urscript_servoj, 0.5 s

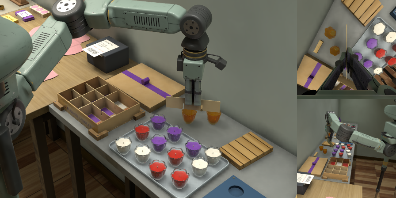R joints -7 109 84 92 73 94 -13, 633 -350 128, 4 -2 -100, -96 -29 -3, 1. Torso joints 588. Base. Camera -364 -751 877, 72 39 -58, 48 -88 0
servoj([-0.1295, 1.9070, 1.4651, 1.5983, 1.2670, 1.6412, -0.2243])
rq_move(252)
set_torso([0.588])
set_base([0.000, 0.000, 0.0000])

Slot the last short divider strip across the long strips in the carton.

servoj([-0.4424, 1.9322, 1.3871, 1.8846, 1.1874, 1.6122, -0.5805])
rq_move(255)
set_base([0.000, 0.000, -0.0001])
